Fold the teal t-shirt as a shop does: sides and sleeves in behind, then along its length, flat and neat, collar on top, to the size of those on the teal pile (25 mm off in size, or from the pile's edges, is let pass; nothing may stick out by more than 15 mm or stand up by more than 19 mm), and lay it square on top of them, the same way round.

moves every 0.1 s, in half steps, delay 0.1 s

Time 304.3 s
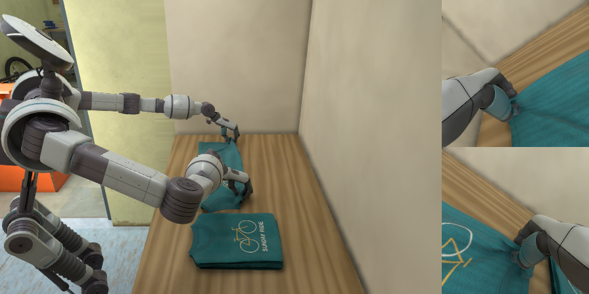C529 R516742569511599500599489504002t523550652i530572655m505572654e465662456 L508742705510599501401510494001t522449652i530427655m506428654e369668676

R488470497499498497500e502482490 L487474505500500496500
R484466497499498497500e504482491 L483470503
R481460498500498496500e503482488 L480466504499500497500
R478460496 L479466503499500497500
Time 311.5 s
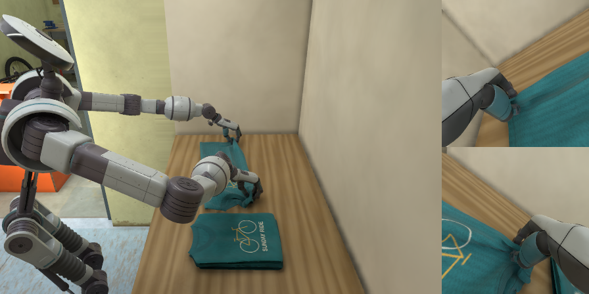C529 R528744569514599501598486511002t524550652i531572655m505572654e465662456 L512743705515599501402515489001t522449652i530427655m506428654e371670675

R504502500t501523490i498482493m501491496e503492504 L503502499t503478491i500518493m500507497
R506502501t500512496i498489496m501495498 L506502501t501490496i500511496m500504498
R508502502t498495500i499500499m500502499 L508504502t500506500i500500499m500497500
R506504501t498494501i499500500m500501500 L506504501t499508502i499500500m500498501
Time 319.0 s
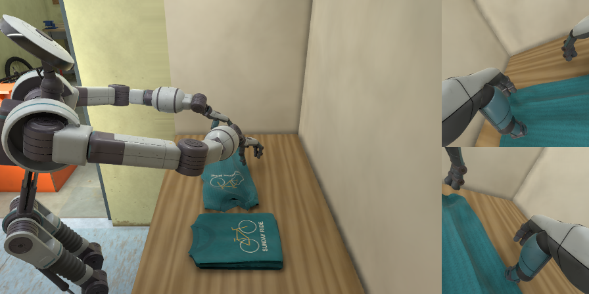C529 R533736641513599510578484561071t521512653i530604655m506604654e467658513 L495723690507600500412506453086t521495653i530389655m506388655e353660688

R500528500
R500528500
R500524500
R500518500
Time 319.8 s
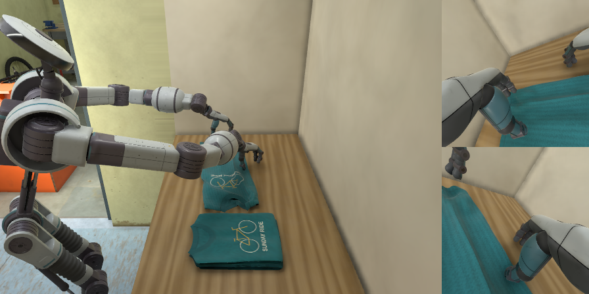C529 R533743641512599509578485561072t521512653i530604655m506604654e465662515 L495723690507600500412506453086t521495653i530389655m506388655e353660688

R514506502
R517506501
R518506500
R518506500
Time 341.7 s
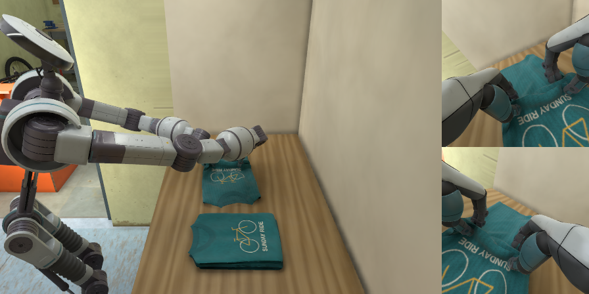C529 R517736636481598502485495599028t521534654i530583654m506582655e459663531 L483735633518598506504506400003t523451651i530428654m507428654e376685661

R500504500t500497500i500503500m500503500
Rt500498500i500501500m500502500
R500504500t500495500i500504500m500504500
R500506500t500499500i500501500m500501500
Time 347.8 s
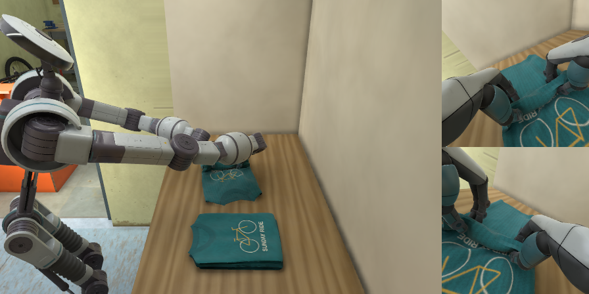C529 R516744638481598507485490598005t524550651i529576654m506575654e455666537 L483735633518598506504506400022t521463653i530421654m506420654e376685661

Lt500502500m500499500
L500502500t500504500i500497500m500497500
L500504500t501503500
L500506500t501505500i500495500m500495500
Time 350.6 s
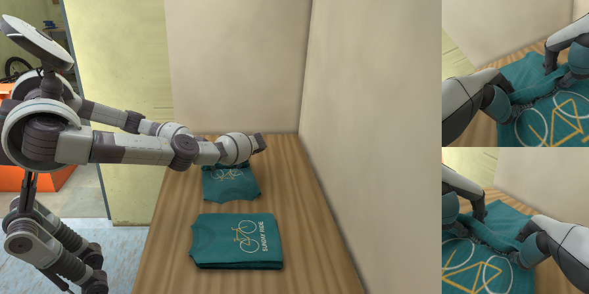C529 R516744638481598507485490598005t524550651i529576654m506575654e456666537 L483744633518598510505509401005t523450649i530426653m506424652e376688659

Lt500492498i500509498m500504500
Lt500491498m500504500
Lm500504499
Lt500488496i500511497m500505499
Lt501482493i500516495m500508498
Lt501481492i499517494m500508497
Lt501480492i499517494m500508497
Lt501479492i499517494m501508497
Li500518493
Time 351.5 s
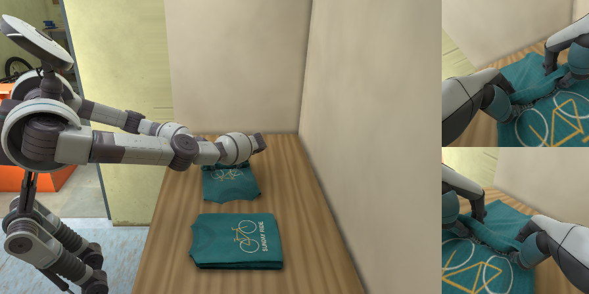C529 R516744638481598507485490598005t524550651i529576654m506575654e456666537 L483743633518598510505509401003t524450651i530426654m506427653e376688659

Lt501479491
Lt501478491i500519493m500508497
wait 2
R501494498500502500500 L501494503499502502500m500509497
R501480498e519496465 L499482502
R500470496500504500500e521490461 L501472503500504500500i499519493
R499464497500504500500e518490462 L499466502500504500500t501477490
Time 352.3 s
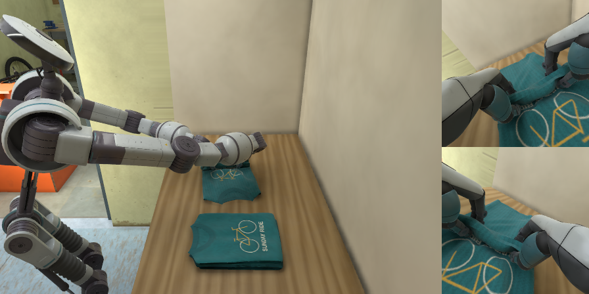C529 R517741638481598506486491599005t524550651i529576654m506575654e459666530 L483741634518598510504509400003t524451651i530427654m505428654e376687660

R497462496500504500500 L496462503500504500500m501508496
R497464496500504500500 L496466503499504502500t501476490i500520492
R502458496500506500500 L500460504497506501500
R500456496500506500500 L499458502497506501500e499476517
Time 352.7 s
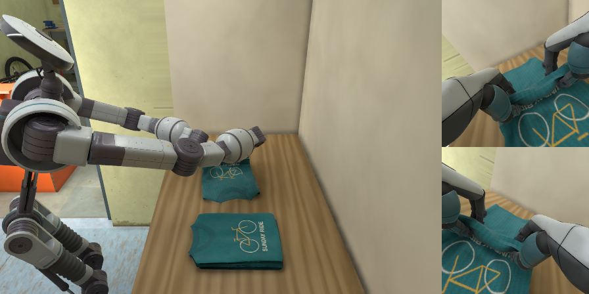C529 R516733637482598507489491599005t523550651i530576654m506575654e463663523 L482733634518598509500509400003t524451651i530427654m506428654e375684663

R497458492500506500500 L496458503500506500500m501509496
R497452492499508502500 L496452503500508500500
R497450492499508502500 L496452503499508502500
R495448491500508500500e518474462 L496448503500508500500
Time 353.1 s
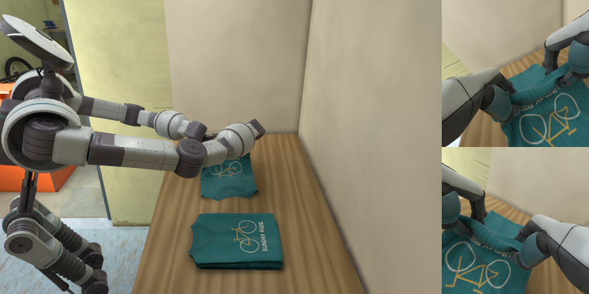C529 R516723636482598507495492600005t523550651i530575654m506575654e466660515 L482723635518598507494508400003t524451651i531427654m506428654e374679667

R494448490502508501500e517472459 L496448505500508500500
R494446488501508503500e515474463 L496446505497508501500
R494444490499510502500 L496444503497510501500
R494444490500510500500 L496442503498510499500e497470521
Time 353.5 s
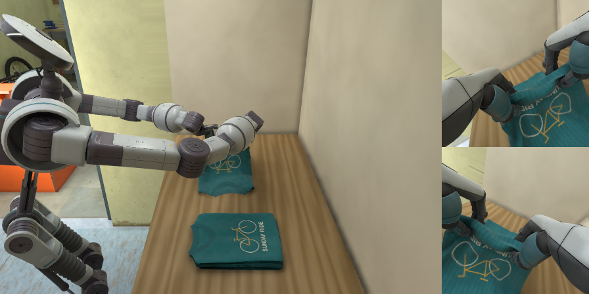C529 R515711634482598508502492600005t523550651i530575654m506575654e470654506 L481711635519598505488507401002t525451651i531427654m506428654e373674671

R494440488500510500500 L495440502500510500500e498466519
R494438488499510502500 L495440502499510502500e497468516
R494436488499510502500 L495438502499512502500e497470516
R493438488500510500500 L495438502500512500500e497470516
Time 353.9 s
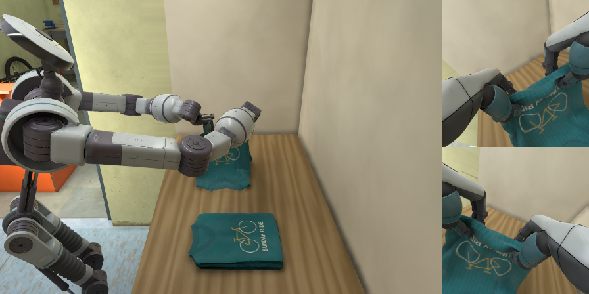C529 R514698631483598509510493599005t523550651i530575654m506575654e472646499 L480698636519598503480507402002t525451651i531427654m506428654e373667675

R492440485500512500500 L496438500500512500500e497470516
R493434488500512500500 L498436499498512499500e498468514
R492436485500512500500 L496436500500512500500e498468514
R489436486500512500500 L494436499500512500500e498470513
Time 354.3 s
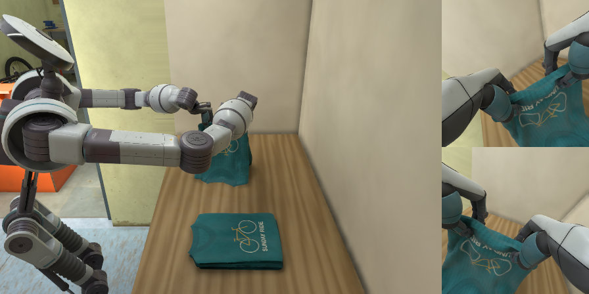C529 R512684629484598510518493598005t522550651i530575654m506575654e474639492 L479684636519598501472507404002t525451651i531427654m506428654e372660678

R490436484501512503500 L496436500500512500500e497460516
R489436481501512503500 L496436500500514500500e494438522
R487440476500514500500 L494440499500516500500e490442522
R483444474500516500500 L492444498499516502500e487460518
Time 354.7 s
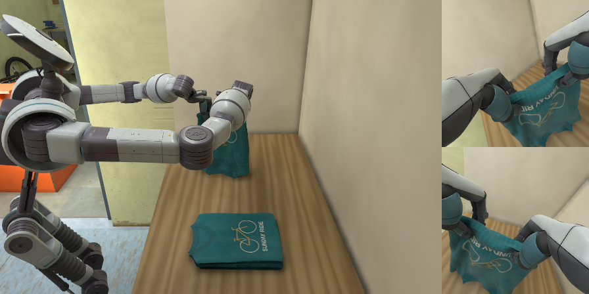C529 R510670625484598512528493596005t522550651i530575654m506575654e475631485 L478670636520598500462508408002t525451651i531427654m506428654e371649682

R482446472500520500500 L490448493500518500500e489470515
R480448468500522500500 L491448491501522498500
R476454462503520499500 L490456489500522500500t500476490
R474460461503520499500 L489458486500522500500
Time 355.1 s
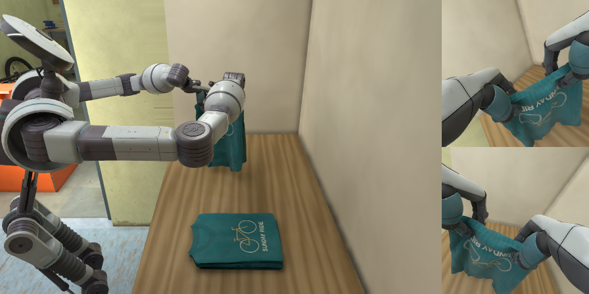C529 R506659618487598514542493590005t521550651i530575654m506575654e475624475 L476659634519598498449508415002t525451651i531427654m506428654e368643685

R476472462500520500500 L490470484500522500500
R475482464500520500500 L491482487500520500500
R476490467500520500500e493482459 L493490488501520498500
R478494467500520500500e492482461 L493494488499520497500
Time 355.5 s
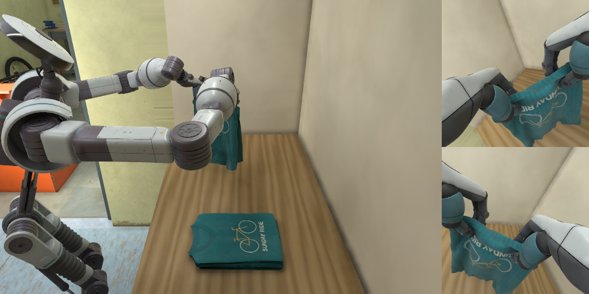C529 R500654610490598517556491583005t521550651i530575654m506575654e473620465 L473653631519598495436509424002t525450651i531427654m506428654e365642687

R477494469500518500500 L493496488498520499500
R477494469500518500500 L493496486500518500500
R478498472500518500500 L493496486500518500500
R481498471500516500500 L493498486500518500500
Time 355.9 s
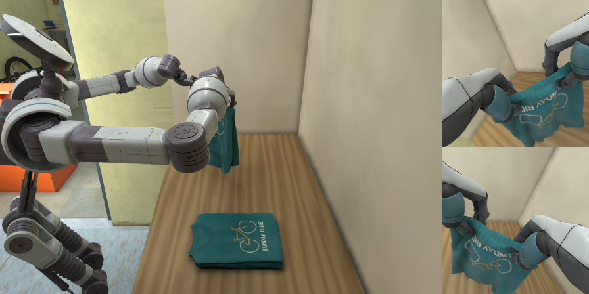C529 R496652603493598519567490574005t520550651i530575654m506576654e471618458 L472652628519598493426509434002t525450651i531427654m506428654e362642689

R479498475500516500500 L495498487499516497500
R481498475500516500500m500490496 L495496487499514497500
R481498475500514500500 L494498488500514500500
R482498478500512500500e494490484 L494500488500514500500e490494506
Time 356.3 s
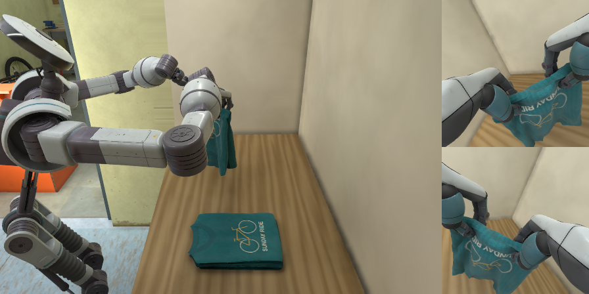C529 R492652598496598520576490565005t520550651i530575654m506576654e470617453 L471651625519598491418510443002t525450651i531427654m506429654e360643690

R483498479500512500500t505523491 L497500488500514500500
R483498481500512500500 L496498489500512500500
R484498482500512500500 L496498489498510499500
R487500485498510499500 L497500492500510500500
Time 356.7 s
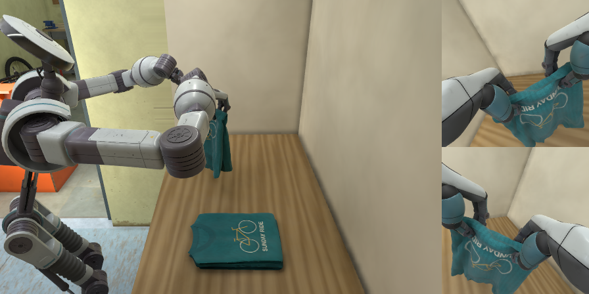C529 R488652593498598521581489557005t519550651i530575654m505576654e469616450 L470651622517598489413510451002t525450651i531427654m506429654e358642690

R493500492i500481493
R496500498
Ri499481493 L500500500
hold
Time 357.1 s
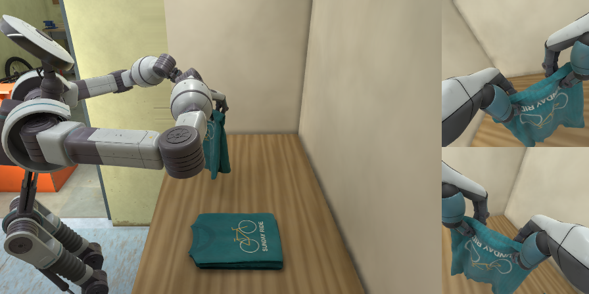C529 R486652591499598520583489555005t519550651i531574654m505576654e469616450 L469651621517598489412510454002t525450651i531427654m506429654e358642691

Rm501489496
hold
L498498499
Rt506524490
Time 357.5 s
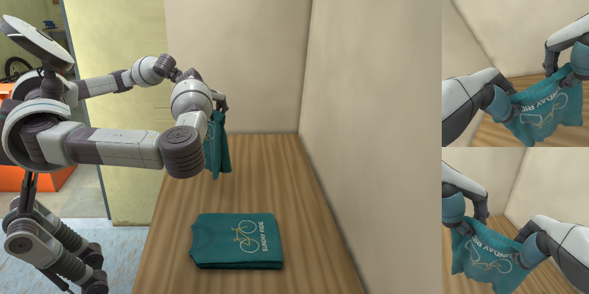C529 R486652591499598520583489555005t519549651i529574654m506576655e469616450 L469651621517598489412510454002t525450651i531427654m506429654e358642691

L500498500
hold
hold
hold
hold
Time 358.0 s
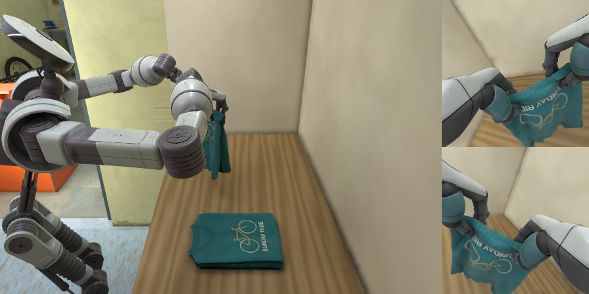C529 R487652591499598520583489555005t519549651i529574654m506576655e469616450 L469651621517598489412510454002t525450651i531427654m506429654e358642690

hold
hold
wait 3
B500500496
B500500485
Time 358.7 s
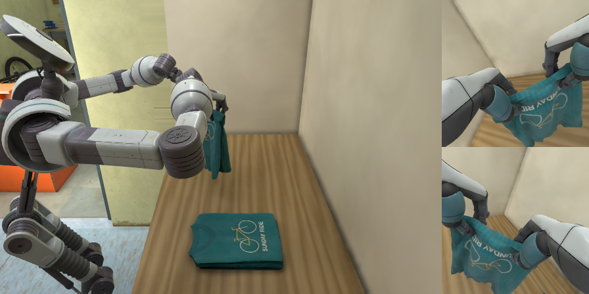C529 R487652591499598520583489555005t519549651i529574654m506576655e469616449 L469651621517598489412510454002t525450651i531427654m506429654e359642690

B500500471
R502500496502502501500 B500500458
B500500446
B500500437
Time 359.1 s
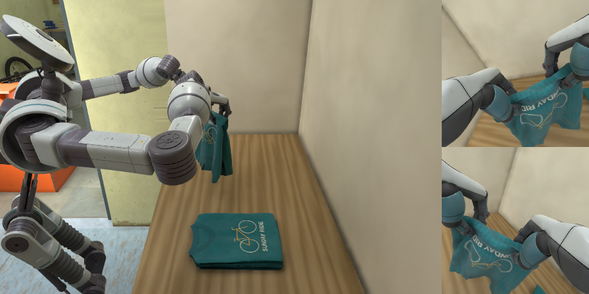C529 R492652575501598520588489546005t519549651i529574654m506576655e458616432 L478651606516598487407510463002t525450651i531427654m506429654e378642685

B500500431
B500500428
B500500427
B500500429
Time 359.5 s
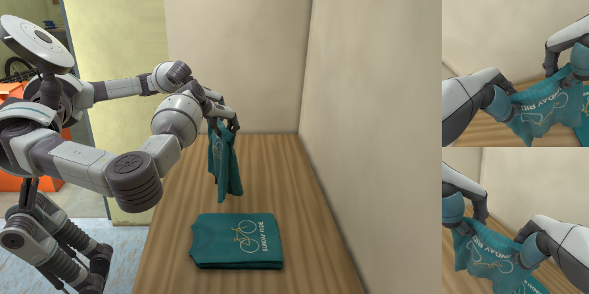C529 R498652537505598520596489526005t518549651i529574654m506576655e434616405 L491651571513598484402510484002t525450651i531427654m506429654e410642669

Ri500481493 B500500435
B500500444
B500500455
B500500467
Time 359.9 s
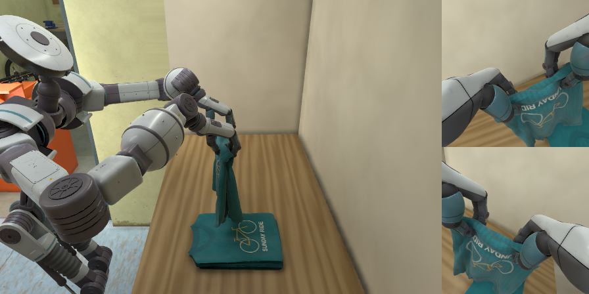C529 R496652504509598519599489507005t518549651i531573654m506576655e411616387 L496651538509598483401510502002t525450651i531427654m506429654e433642651

R500498502498500500500 B500500481
hold
R500500504
hold
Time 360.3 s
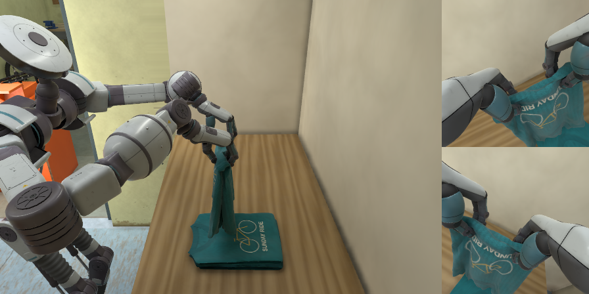C529 R495652495510598518599489503005t518549651i531573654m506576655e406616384 L496651529509598482401510507002t525450651i531427654m506429654e437642647

Rm500488495
hold
hold
hold
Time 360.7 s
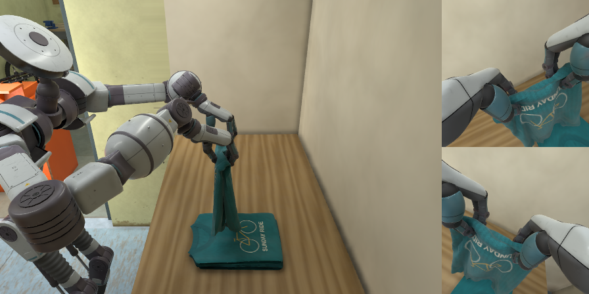C529 R495652496510598518599490503005t518549651i531573654m506576655e406616384 L496651530509598482401510507002t525450651i531427654m506429654e437642647

hold
hold
hold
hold
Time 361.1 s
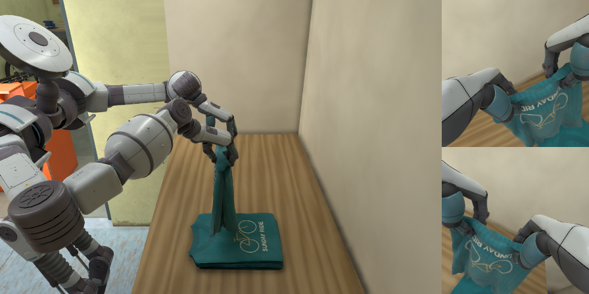C529 R495652496510598518599490503005t518549651i531573654m506576655e406616384 L496651530509598482401510507002t525450651i531427654m506429654e437642647

hold
hold
hold
hold
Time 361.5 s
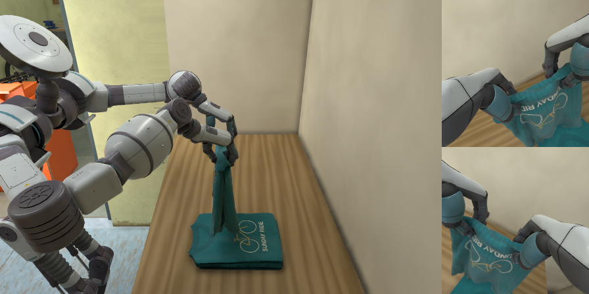C529 R495652496510598518599490503005t518549651i531573654m506576655e406616384 L496651530509598482401510507002t525450651i531427654m506429654e437642647

hold
hold
hold
hold
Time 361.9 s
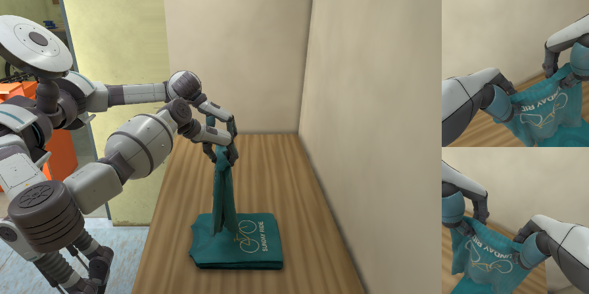C529 R495652496510598518599490503005t518549651i531573654m506576655e406616384 L496651530509598482401510507002t525450651i531427654m506429654e437642647

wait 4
R496500498 L496500498
R489500495 L489500495
R485500492 L483500492
R481498488 L479498490
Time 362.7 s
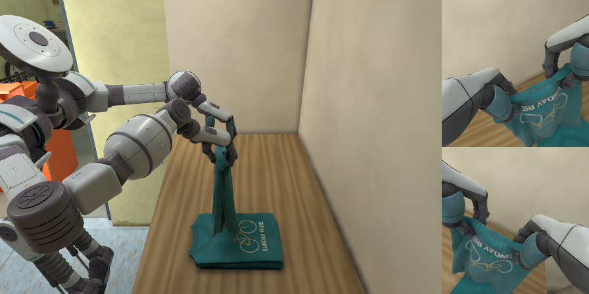C529 R494652495510598518599489503005t518549651i531573654m506576655e405616383 L494651529509598482401510507002t525450651i531427654m506429654e437642647

R476498486 L477498488
R472500487 L473498489
R468500485500498500500 L468500487
R464500486 L464500486
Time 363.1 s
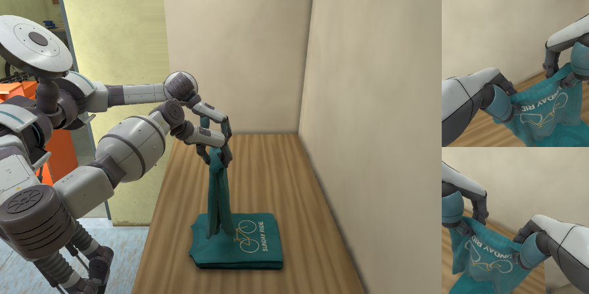C529 R488652492510598518599489503005t518549651i531573654m506576655e400617379 L489651527509598482401510507002t525450651i531427654m506429654e438642646

R462500484 L460498484
R460500482e467496477 L458498484500498500500
R458500482e468494479 L458500484
R458500484e467500477 L456500487
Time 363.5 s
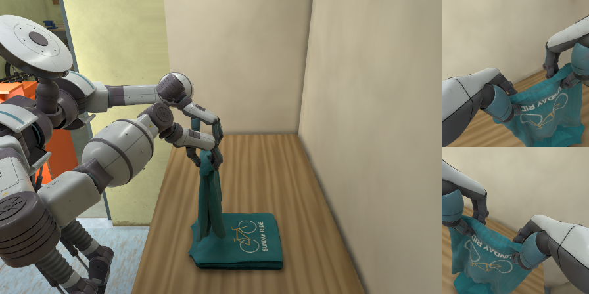C529 R480652489510598518599489504005t518549651i531573654m506576655e393617374 L480651524509598481401511506002t525450651i531427654m506429654e439643643

R456504485500498502500e465502478 L454504487
R456502485 L456502487
R458508484 L458506486e509496487
R459510488 L459508488e507498491
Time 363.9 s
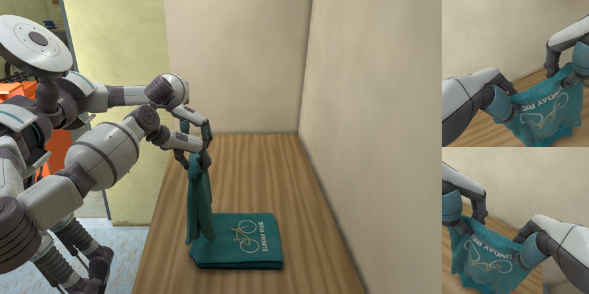C529 R470653485510598518599489505005t518549651i531573654m506576655e386617370 L470652521509598481401511506002t525450651i531427654m506429654e441643641

R463512492 L461510492
R465514496 L465514496
R474522497 L474522499
R482524500 L480524500
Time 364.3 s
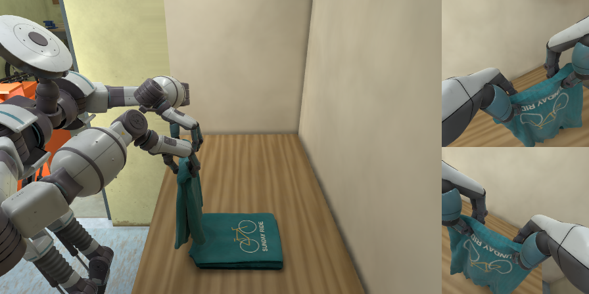C529 R462656484510598518599489505005t518549651i531573654m506576655e381619367 L462655519510598481401511506002t525450651i531427654m506429654e442644639

R488524499 L486524500
R490520499 L492520499
R494516501 L494516501500498500500
R496512500 L496512500
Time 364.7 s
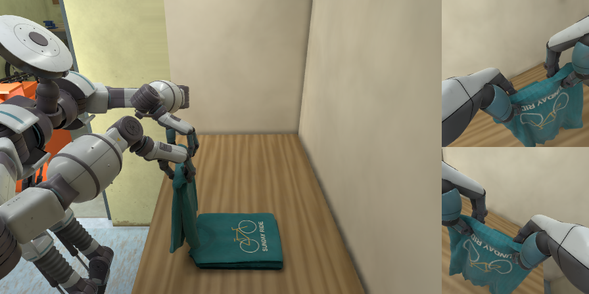C529 R460661483509598518599490505005t518549651i531573654m506576655e380621366 L460660519509598482401510506002t525450651i531427654m506429654e441647639

L498506500
hold
hold
hold
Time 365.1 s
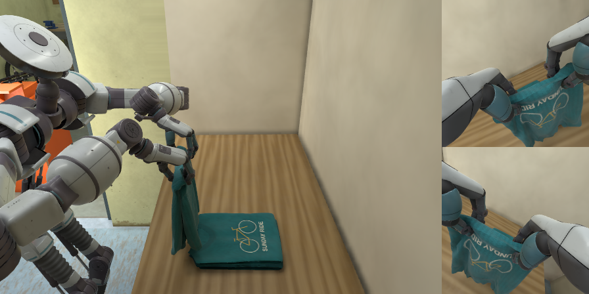C529 R459662483509598518599490505005t518549651i531573654m506576655e379622366 L459661519509598482401511505002t525450651i531427654m506429654e441648639

hold
R500500502
hold
hold
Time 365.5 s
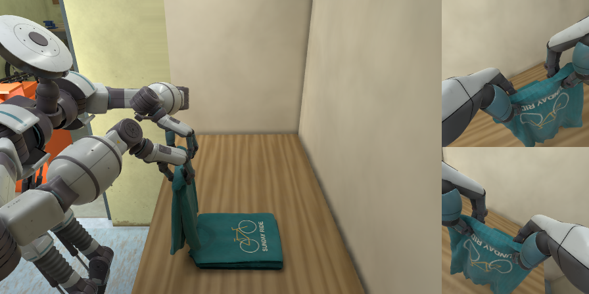C529 R459662484509598518599490505005t518549651i531573654m506576655e380622366 L459661519509598482401511505002t525450651i531427654m506429654e441648639

hold
hold
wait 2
L500502500
R500508500 L500508500
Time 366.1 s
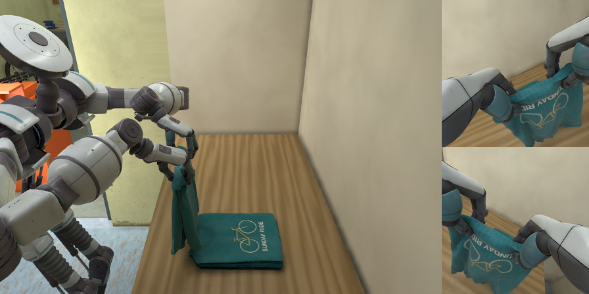C529 R459662484509598518599490505005t518549651i531573654m506576655e380622366 L459661519509598482401511505002t525450651i531427654m506429654e441648639

R502518500 L500516500500500502500
R504522500500500502500e502502502 L502522500
R506524499 L506526501500500502500e493506509
R510524501500500502500 L510526501500500502500
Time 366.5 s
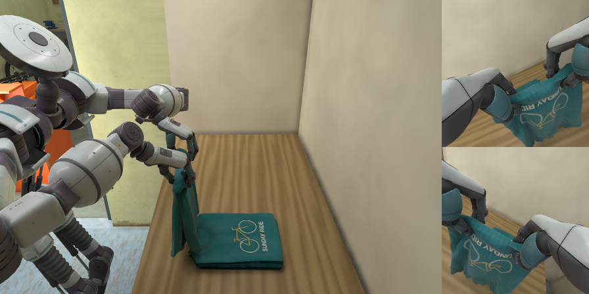C529 R460666484509598518599490505005t518549651i531573654m506576655e380623366 L460665519508598482401509505002t525450651i531427654m506429654e440650640

R514526500500500502500 L516524500
R522524500500500502500t507525490 L522524502500500502500
R526524499500500504500 L526524501498500504500
R530522499500500504500 L530522501498500504500
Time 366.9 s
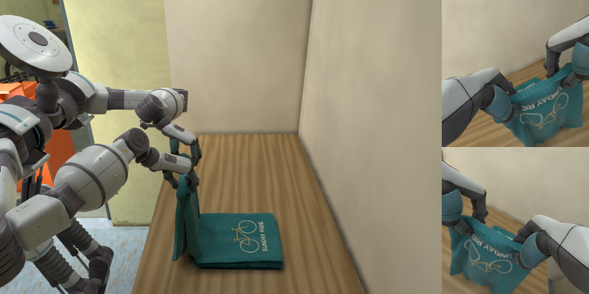C529 R464671484507598518600492505005t518549651i531573654m506576655e382625368 L464670519507598482400508505002t525450651i531427654m506429654e438653642

R534520500500500504500 L534520500501500506500
R538518500499500506500 L536518500501500506500
R540518500499502508500 L538520500499500506500
R540518500501502506500e526498515 L542520501499500506500
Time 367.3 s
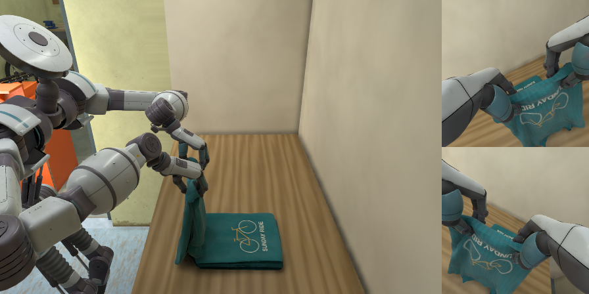C529 R471676484502598518600497505005t518549651i531573654m506576655e388627371 L471675519502598482400503505002t525450651i531427654m506429654e438655642

R540520500501500506500 L542520501499500506500e498500502
R540520500501500506500 L540520500499500506500
R540522500501500506500 L540522500501500506500
R542524499499500506500 L540524500501500506500
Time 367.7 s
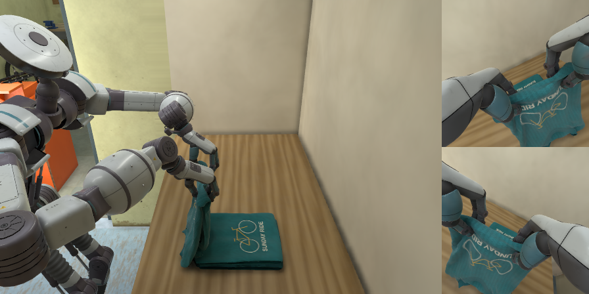C529 R480680484497598518600503505005t518549651i531573654m506576655e393627374 L480679519496598482400497505002t525451651i531427654m506429654e438655641

R542524499499500506500 L540522502499500506500
R540524500501502506500 L540522502499500506500
R538524500501502506500 L538524500499500506500
R538522498499500506500 L536524500499500506500
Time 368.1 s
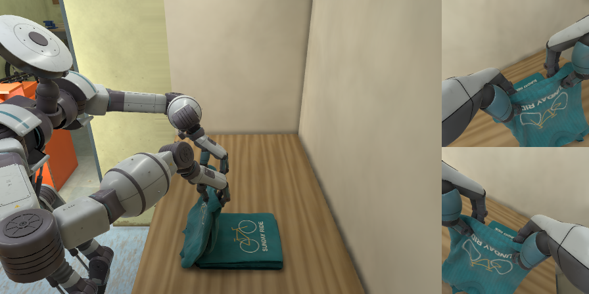C529 R489686484491598518600508505005t517549651i531573654m506575655e399630378 L489685519491598482400492505002t525451651i531427654m506429654e438657640

R536524498499500506500e524502520 L536524500501500506500e505502491
R534524498501500506500e524502518 L534524500501500506500e505500491
R534522500501500506500 L534522500499500506500
R532522501501500506500 L532524501499500506500
